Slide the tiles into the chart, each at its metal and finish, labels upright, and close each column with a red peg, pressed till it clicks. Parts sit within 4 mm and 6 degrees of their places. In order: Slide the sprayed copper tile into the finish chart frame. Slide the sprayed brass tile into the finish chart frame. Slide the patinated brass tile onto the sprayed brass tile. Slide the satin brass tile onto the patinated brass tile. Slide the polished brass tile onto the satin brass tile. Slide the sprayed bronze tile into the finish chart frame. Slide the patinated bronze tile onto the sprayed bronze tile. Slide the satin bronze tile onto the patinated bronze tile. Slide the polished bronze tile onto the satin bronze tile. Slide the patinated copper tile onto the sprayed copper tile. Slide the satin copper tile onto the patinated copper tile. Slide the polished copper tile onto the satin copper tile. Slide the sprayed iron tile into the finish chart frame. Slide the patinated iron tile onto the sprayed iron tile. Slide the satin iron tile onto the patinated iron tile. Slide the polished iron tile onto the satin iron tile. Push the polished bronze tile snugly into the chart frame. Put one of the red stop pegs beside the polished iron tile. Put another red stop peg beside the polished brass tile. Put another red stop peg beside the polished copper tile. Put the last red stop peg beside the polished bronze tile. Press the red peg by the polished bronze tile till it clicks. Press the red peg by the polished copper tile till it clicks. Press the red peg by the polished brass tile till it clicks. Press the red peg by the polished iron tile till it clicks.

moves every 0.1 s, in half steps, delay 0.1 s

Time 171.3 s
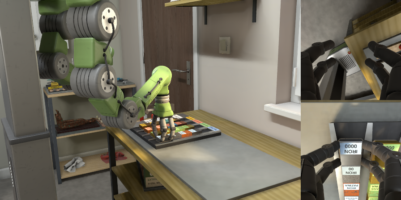C513 R508611562500600499456501590034t519475646i518526646m482525646r482474646e471567497 L441591650500600500600500494058t518538647i518463647m482463647r482536647e416549580

hold
R503498499t500509498i500487497m500488497r500512497
R506498501t500499500i500499500m500499500r500501500
Ri500501500m500501500r500499500
Rt500499500i500501500m500501500r500499500
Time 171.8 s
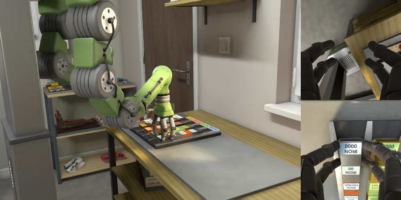C513 R509611562500600499456501590037t519473647i518527647m482526647r482473646e471567498 L441591650500600500600500494058t518538647i518463647m482463647r482536647e416549580

Rt500499500i500502500m500502500r500498500
R501492498t500498500i500502500m500502500r500497500
R501478498t500497500i500503500m500503500r500496500
R497468496r500498500
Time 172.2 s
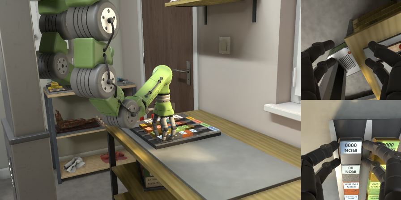C513 R509610562500600499457501590041t519472647i518529647m482528647r482471646e471567498 L441591650500600500600500494058t518538647i518463647m482463647r482536647e416549580

R484472489
R465484481m500501500
R445494472500502500500
R438498468
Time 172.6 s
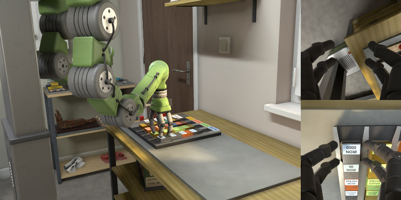C513 R503606559501600500457501590045t519470647i518531647m482530647r482469646e468566494 L441591651500600500600500494058t518538647i518463647m482463647r482536647e416549580

R447500473500502500500
R467500481t500499500
R484500491
hold
